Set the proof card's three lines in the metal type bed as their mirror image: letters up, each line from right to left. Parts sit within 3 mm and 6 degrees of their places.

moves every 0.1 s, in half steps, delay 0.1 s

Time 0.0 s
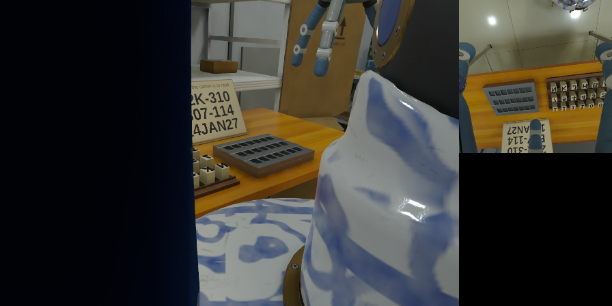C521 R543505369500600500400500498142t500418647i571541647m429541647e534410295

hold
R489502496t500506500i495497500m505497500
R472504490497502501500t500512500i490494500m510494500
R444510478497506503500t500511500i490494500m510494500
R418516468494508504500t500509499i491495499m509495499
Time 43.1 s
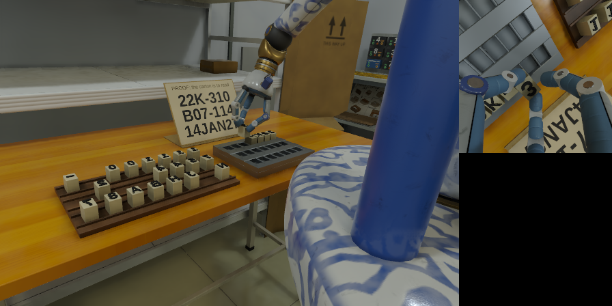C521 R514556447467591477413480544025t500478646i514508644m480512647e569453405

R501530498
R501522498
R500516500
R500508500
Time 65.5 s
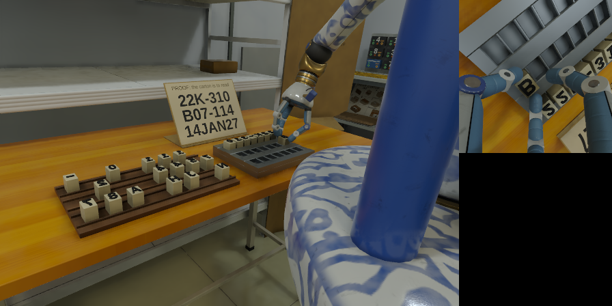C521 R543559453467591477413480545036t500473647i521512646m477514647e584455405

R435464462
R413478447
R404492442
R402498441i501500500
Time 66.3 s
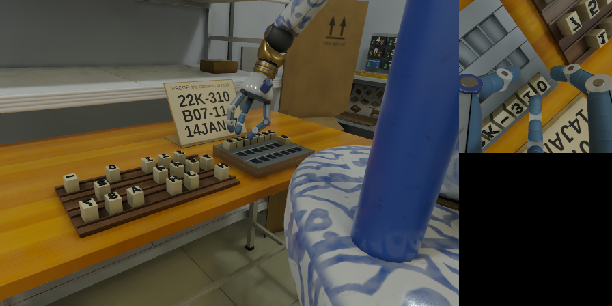C521 R507554431467591477413480545042t500471647i525514647m475515647e566444398

R402498443
R404498442
R404500442
R404500442
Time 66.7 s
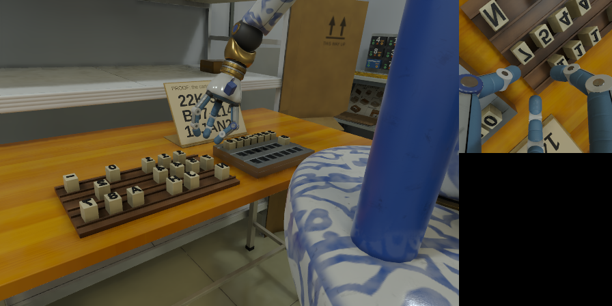C521 R486554419467591477413480545042t500471647i525514647m475515647e554443395

R402498441500502500500
R402498441
R402500441
R402500441
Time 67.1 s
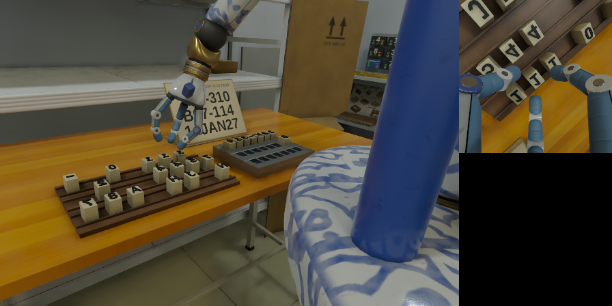C521 R468554409467592477413481546042t500471647i525514647m475515647e544444392

R404500442
R410504444
R416510450
R441518464
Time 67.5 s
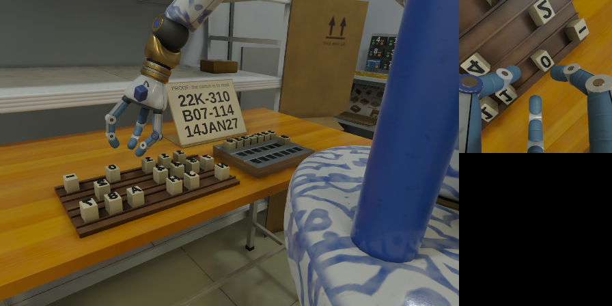C521 R449555397467592477413481546042t500471647i525514647m475515647e530448387

R467520480
R488512493
hold
R500500500
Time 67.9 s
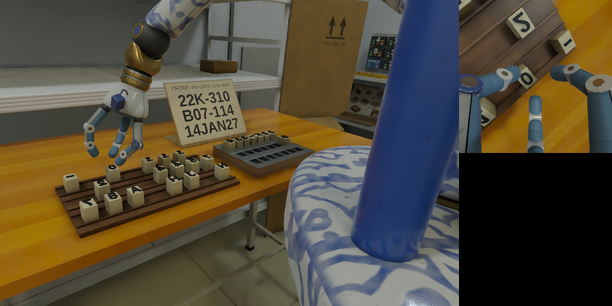C521 R442558393467592477413480546042t500471647i525514647m475515647e523452384

hold
R500502500
R497514497
R494526494
R496528494
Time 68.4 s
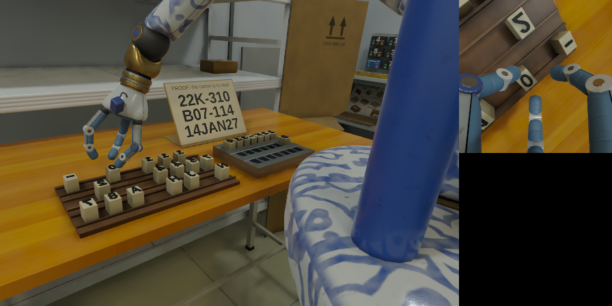C521 R441561393467591477413480546042t500471647i525514647m475515647e522454385

R497522497t500503500i497499500m503498500
R499514497t500505500i496498500m505497500
R498508499t500505500i496498500m505497500
Rt500504500i496497500m504498500
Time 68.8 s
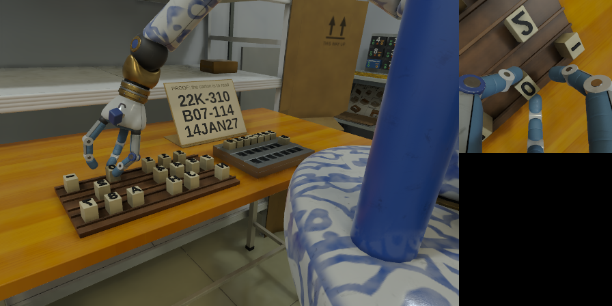C521 R441564392467591477413480546035t500475647i523513647m478513647e521456385

R500498500t500503499i496497498m505497498
R500482500t500506498i493496497m508495496
R504462501
R523442513t500506498i495497498m507494497
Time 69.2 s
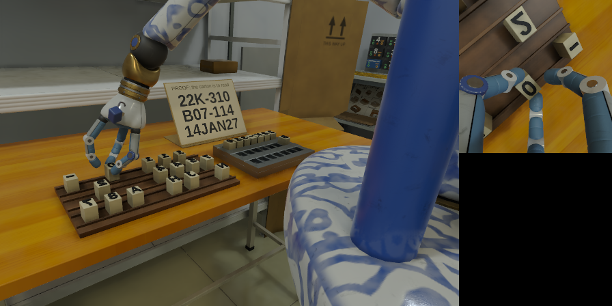C521 R441561393467591477413480546026t500477646i516509644m482513646e522454385

R548436526t500506498
R574454544m505493498
R589480554i499500500
R596496558
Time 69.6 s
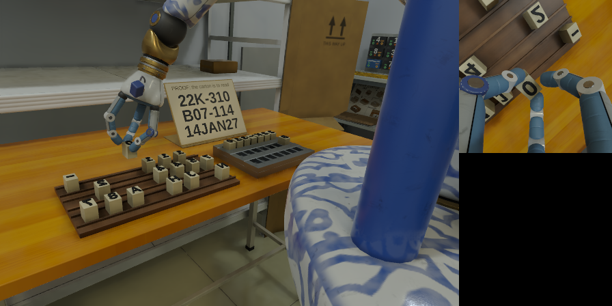C521 R454552400466591477413479546024t500478646i513507643m482513646e534445387

R598500557
R598500557m505492497
R598500557
R598500559
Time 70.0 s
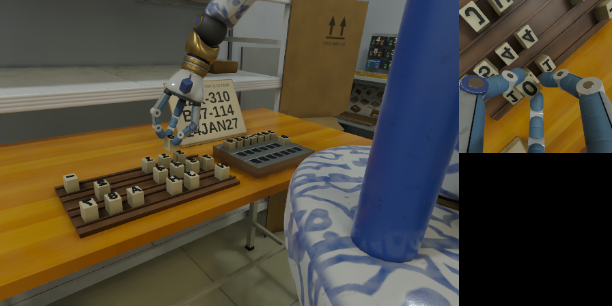C521 R472552411466591477413480546024t500477646i513508643m481513646e544443391

R596498558
R598500557
R598500557500498500500
R598500559m504492497
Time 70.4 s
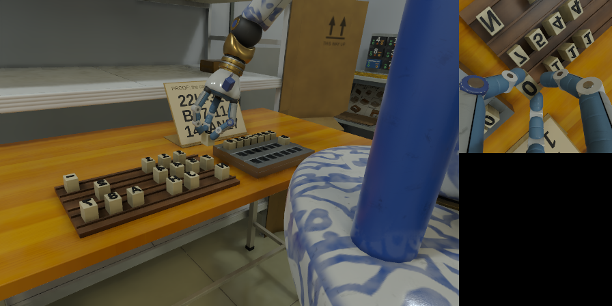C521 R496552424466591477413479545024t500477646i513508643m481512646e561442396

R596500558
R597500556
R598500557
R598500557
